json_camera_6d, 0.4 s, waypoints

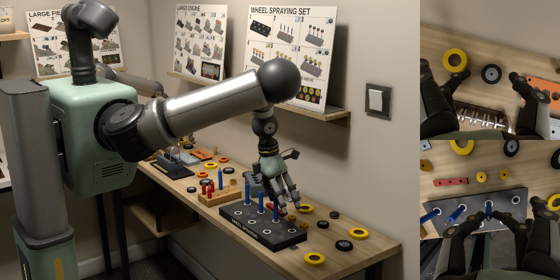R 195 173 1441, 17 93 34, 45 23 -86, 12, tips 0 -18 144, 23 78 145, 0 12 146, -23 78 145. L -109 -5 2235, 42 69 58, 66 20 -72, 71, tips 0 45 145, 23 -102 129, 0 -44 147, -23 -102 129. Base. Camera 718, -5 -95 -31
{"right": {"position": [0.195, 0.173, 1.441], "rotation": [0.876, -0.299, 0.378, 0.451, 0.229, -0.863], "gripper": 0.012, "thumb": [0.000, -0.018, 0.144], "index": [0.023, 0.078, 0.145], "middle": [0.000, 0.012, 0.146], "ring": [-0.023, 0.078, 0.145]}, "left": {"position": [-0.109, -0.005, 2.235], "rotation": [0.621, -0.690, 0.372, 0.660, 0.204, -0.723], "gripper": 0.071, "thumb": [0.000, 0.045, 0.145], "index": [0.023, -0.102, 0.129], "middle": [0.000, -0.044, 0.147], "ring": [-0.023, -0.102, 0.129]}, "base": [0.000, 0.000, 0.000]}

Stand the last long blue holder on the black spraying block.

{"right": {"position": [0.190, 0.141, 1.436], "rotation": [0.876, -0.299, 0.379, 0.451, 0.228, -0.863], "gripper": 0.037, "thumb": [0.000, -0.031, 0.145], "index": [0.023, 0.095, 0.135], "middle": [0.000, 0.026, 0.146], "ring": [-0.023, 0.095, 0.135]}, "left": {"position": [-0.110, -0.005, 2.235], "rotation": [0.621, -0.690, 0.372, 0.660, 0.204, -0.723], "gripper": 0.072, "thumb": [0.000, 0.046, 0.145], "index": [0.023, -0.102, 0.130], "middle": [0.000, -0.044, 0.147], "ring": [-0.023, -0.102, 0.130]}, "base": [0.000, 0.000, 0.000]}
